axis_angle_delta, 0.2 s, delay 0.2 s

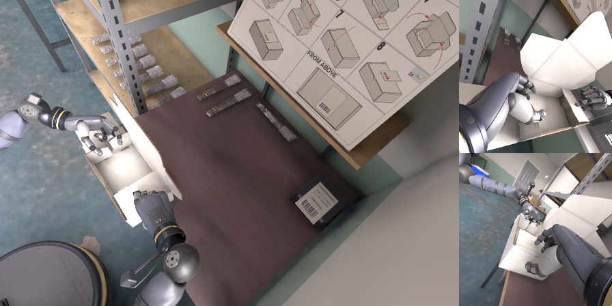R 578 -96 855, -1 48 -88, 10 87 48, 29, tips 15 17 124, 15 78 125, 6 43 74, -10 40 66, -21 39 60. L 584 121 854, 5 -96 -29, -100 -7 6, 30, tips 15 -16 124, 15 -77 125, 6 -43 75, -10 -41 66, -21 -39 60. Base. Camera 582 -327 1528, 37 30 -88, 79 -61 13

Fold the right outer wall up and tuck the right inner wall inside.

right position: 0.2 0.1 -1.0; rotation: -1.00 -0.02 -0.01 7.3; gripper: 1.1; thumb: 0.0 1.0 -0.1; index: 0.1 -1.0 0.0; middle: 0.0 0.0 -0.3; ring: 0.0 0.0 -0.3; little: 0.1 0.0 -0.3
left position: 0.0 0.0 -0.9; rotation: -0.08 1.00 -0.03 1.0; gripper: 3.3; thumb: -0.5 0.1 0.0; index: -0.3 -0.3 0.0; middle: 0.1 0.0 -0.1; ring: 0.0 0.0 0.0; little: 0.0 0.0 0.0
base: 0.0 0.0 0.0
